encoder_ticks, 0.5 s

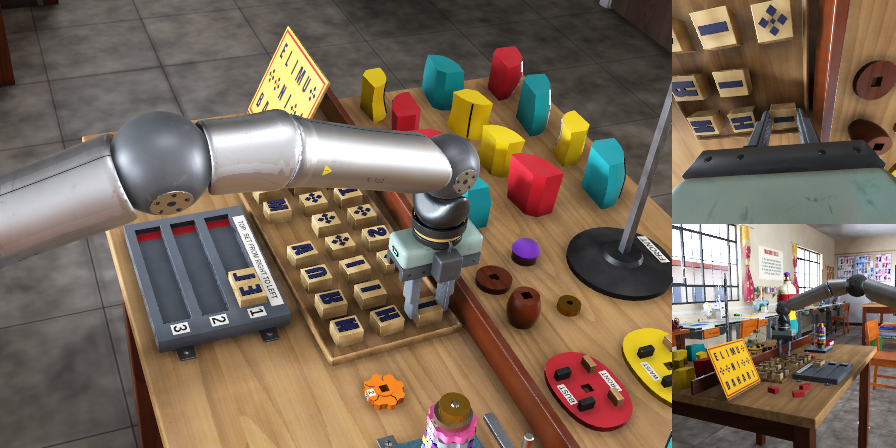R joints 11 64 26 52 -26 68 -81, 737 -7 808, 0 -1 -100, 100 3 0, 35. Torso joints 447. Base. Camera 277 -789 1643, 30 73 -62, 94 -34 5
2178,2776,2347,2643,1756,2824,1130,35,447,0,0,2048

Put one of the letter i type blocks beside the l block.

2194,2711,2375,2705,1751,2834,1154,26,447,0,0,2048
